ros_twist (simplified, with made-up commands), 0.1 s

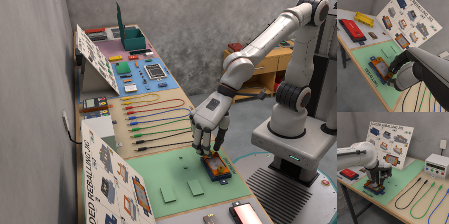R 582 -39 52, 2 0 -100, 99 -10 2, 25, tips 21 43 176, 34 89 178, 9 89 178, -14 58 90, -31 57 80. Base. Camera 1254 452 721, -59 -61 -53, -70 71 -4

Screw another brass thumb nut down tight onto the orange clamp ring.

twist: {linear: {x: -0.002, y: -0.001, z: -0.012}, angular: {x: 0.00, y: 0.00, z: 0.00}}
gripper: {position: 0.025}
thumb: {thumb_x: 0.000, thumb_y: 0.000, thumb_z: 0.000}
index: {index_x: 0.000, index_y: 0.000, index_z: 0.000}
middle: {middle_x: 0.000, middle_y: 0.000, middle_z: 0.000}
ring: {ring_x: 0.001, ring_y: 0.001, ring_z: 0.022}
little: {little_x: 0.008, little_y: -0.009, little_z: 0.014}
cmd_vel: {linear: {x: 0.000, y: 0.000}, angular: {z: 0.00}}
